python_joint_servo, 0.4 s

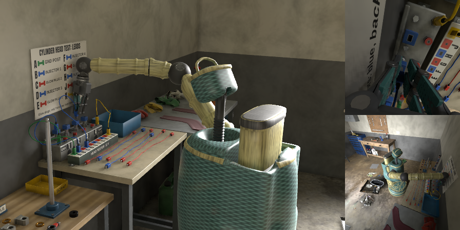R joints 131 19 54 66 -40 -83 -67, 878 -63 981, 3 18 -98, -98 -20 -7, 15. Torso joints 318. Base. Camera -654 1433 1561, 52 -81 -27, -84 -55 2
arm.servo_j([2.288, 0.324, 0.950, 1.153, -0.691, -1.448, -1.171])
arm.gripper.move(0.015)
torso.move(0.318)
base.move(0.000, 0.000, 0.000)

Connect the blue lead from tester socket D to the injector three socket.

arm.servo_j([2.283, 0.319, 0.950, 1.151, -0.691, -1.443, -1.170])
arm.gripper.move(0.000)
